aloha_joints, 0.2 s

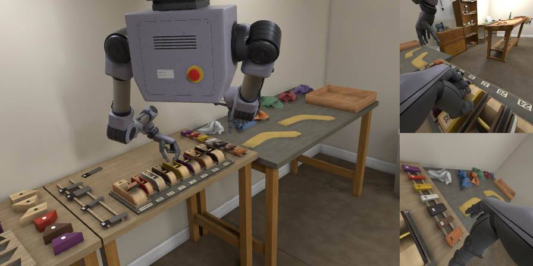R joints 31 -15 57 160 56 -163, 628 -9 1017, -6 5 -100, 99 -11 -6, 96, tips 15 -12 123, 26 105 124, 5 106 125, -16 106 122, -40 102 103. L joints 5 16 81 61 -90 -55, 368 242 947, -39 -23 -89, -49 87 -1, 17, tips 15 -33 123, 22 -65 125, 5 -65 124, -11 -41 65, -27 -38 59. Torso joints 787. Base. Camera -1018 -349 1698, 88 28 -39, 28 -96 -6
[0.094, 0.282, 1.418, 1.066, -1.576, -0.963, 0.18, 0.015, -0.033, 0.123, 0.022, -0.065, 0.125, 0.005, -0.065, 0.124, -0.011, -0.041, 0.065, -0.027, -0.038, 0.059, 0.545, -0.263, 0.992, 2.790, 0.979, -2.839, 1.00, 0.015, -0.012, 0.123, 0.026, 0.105, 0.124, 0.005, 0.106, 0.125, -0.016, 0.106, 0.122, -0.040, 0.102, 0.103, 0.787, 0.000, 0.000, 0.000]

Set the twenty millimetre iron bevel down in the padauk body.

[0.011, 0.346, 1.500, 1.099, -1.622, -1.090, 0.27, 0.015, -0.026, 0.124, 0.022, -0.067, 0.125, 0.005, -0.067, 0.125, -0.011, -0.040, 0.066, -0.027, -0.038, 0.060, 0.544, -0.263, 0.993, 2.788, 0.979, -2.838, 1.00, 0.015, -0.012, 0.123, 0.026, 0.105, 0.124, 0.005, 0.106, 0.125, -0.016, 0.106, 0.122, -0.040, 0.102, 0.103, 0.787, 0.000, 0.000, 0.000]
